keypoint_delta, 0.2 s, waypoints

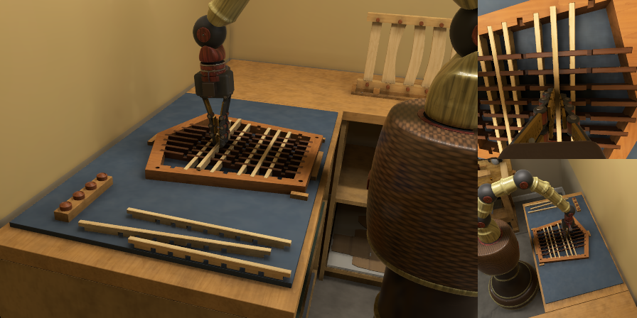R -31 478 1150, 11 99 -3, -95 11 28, 9. Base. Camera 537, 2 42 91, 100 -4 0

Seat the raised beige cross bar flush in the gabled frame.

R499504497492500503508498498 B500500500
